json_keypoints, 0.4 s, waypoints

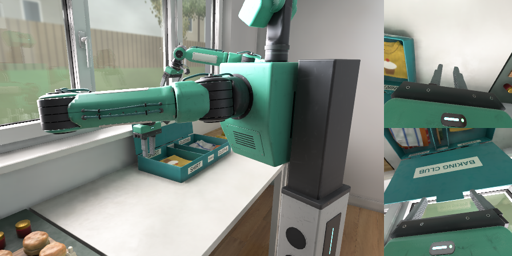R 803 -53 412, 41 14 -90, -33 94 0, 109. L 428 277 195, 0 0 -100, -31 95 0, 28. Base. Camera -470 733 543, 78 -58 -24, -60 -80 0
{"right": {"points": [754.2, -69.8, 520.0, 824.3, -114.1, 411.8, 781.4, 7.9, 411.3]}, "left": {"points": [428.8, 277.6, 314.5, 421.1, 300.2, 194.5, 435.8, 254.6, 194.5]}, "base": [0.0, 0.0, 0.000]}

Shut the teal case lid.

{"right": {"points": [782.1, -59.5, 518.7, 852.6, -103.4, 410.6, 809.7, 18.6, 410.4]}, "left": {"points": [428.7, 277.4, 314.6, 421.1, 300.0, 194.6, 435.8, 254.4, 194.7]}, "base": [0.0, -0.1, 0.000]}
